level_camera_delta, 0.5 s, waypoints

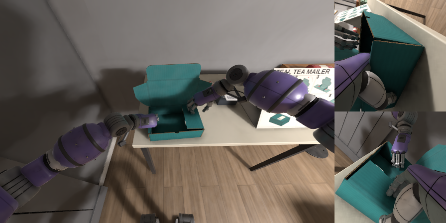R 155 423 361, -2 99 14, -99 0 -11, 44, tips 15 17 124, 21 72 125, 4 79 126, -13 78 122. L -92 495 350, -7 74 67, -100 -3 -8, 4, tips 13 -38 123, 23 -57 125, 4 -57 123, -13 -57 121. Base. Head 0 50. Camera 521, 0 76 64, 100 0 0

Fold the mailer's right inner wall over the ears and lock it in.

R500542501501500499469t502523496i500489499m500491498r500492500 L498506500500500501496t504473487i498515493m500504498r501504499 B500500500
